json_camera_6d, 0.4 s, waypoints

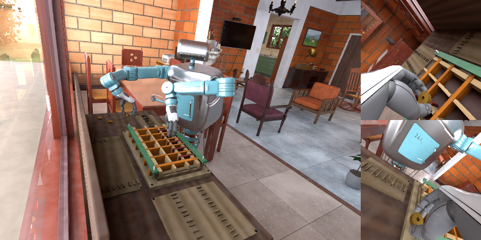R -314 -41 1194, -13 91 40, 98 6 18, 23, tips 15 26 124, 24 63 126, 7 63 125. L -53 64 1001, -13 91 40, -38 -42 82, 23, tips 15 -28 124, 24 -66 125, 7 -67 126. Base. Camera 586, 13 -91 -40
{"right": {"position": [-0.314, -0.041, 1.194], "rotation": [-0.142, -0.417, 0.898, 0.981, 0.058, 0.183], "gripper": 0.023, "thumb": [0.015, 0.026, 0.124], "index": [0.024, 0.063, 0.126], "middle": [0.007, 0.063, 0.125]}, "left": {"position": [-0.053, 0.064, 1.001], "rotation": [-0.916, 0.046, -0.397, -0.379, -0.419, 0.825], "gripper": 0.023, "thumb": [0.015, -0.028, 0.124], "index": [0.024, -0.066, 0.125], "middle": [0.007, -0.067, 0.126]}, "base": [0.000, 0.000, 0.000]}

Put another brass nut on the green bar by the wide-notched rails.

{"right": {"position": [-0.314, -0.040, 1.195], "rotation": [-0.142, -0.418, 0.897, 0.981, 0.058, 0.183], "gripper": 0.008, "thumb": [0.016, 0.036, 0.121], "index": [0.023, 0.059, 0.124], "middle": [0.006, 0.059, 0.123]}, "left": {"position": [-0.013, 0.107, 0.956], "rotation": [-0.777, 0.156, -0.610, -0.616, -0.385, 0.687], "gripper": 0.008, "thumb": [0.016, -0.039, 0.122], "index": [0.024, -0.061, 0.123], "middle": [0.007, -0.061, 0.124]}, "base": [0.000, 0.000, 0.000]}
